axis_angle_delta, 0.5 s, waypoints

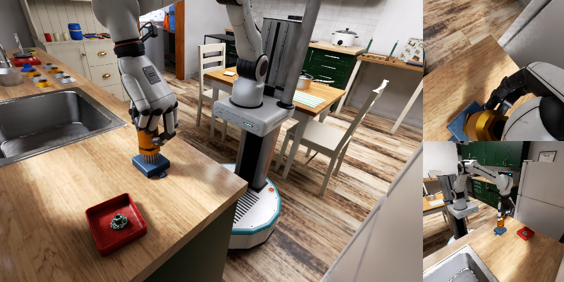R 665 67 139, 9 -34 -94, -22 91 -35, 62, tips 21 24 177, 34 108 178, 9 108 178, -14 57 93, -31 56 85. Base. Camera 946 528 449, -65 -53 -55, -67 74 7

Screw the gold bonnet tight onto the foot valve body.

position: -0.2 -0.1 -0.2; rotation: -0.13 0.05 0.99 11.1; gripper: 4.3; thumb: 0.1 1.3 -0.2; index: 0.0 -0.8 -0.1; middle: 0.0 -0.8 -0.1; ring: 0.0 0.0 -0.1; little: 0.1 0.0 -0.1
base: 0.0 0.0 0.0
